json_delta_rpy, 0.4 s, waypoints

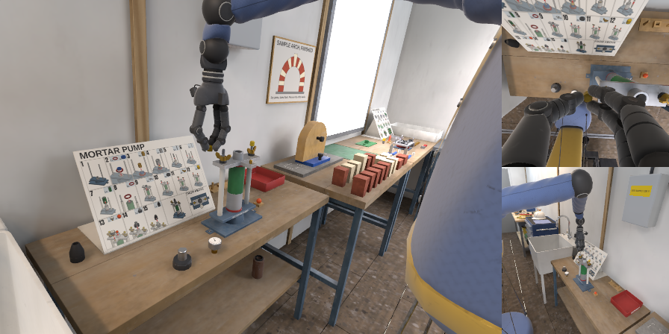R 760 -155 308, 1 1 -100, -1 -100 -1, 5, tips 0 -14 177, 15 13 178, -15 13 178. Base. Camera 149 402 528, 59 -74 -33, -76 -65 9

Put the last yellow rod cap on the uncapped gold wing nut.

{"arm": {"position": {"x": -11.5, "y": -48.2, "z": 15.8}, "rotation": {"roll": -0.2, "pitch": 0.7, "yaw": 3.0}, "grip": 0.00, "thumb": {"thumb_x": 0.0, "thumb_y": 3.6, "thumb_z": -1.4}, "index": {"index_x": 0.0, "index_y": -2.2, "index_z": -0.2}, "middle": {"middle_x": 0.0, "middle_y": -2.9, "middle_z": -1.0}}, "base": {"forward": 0.1, "left": 0.0, "turn_left": 0.0}}
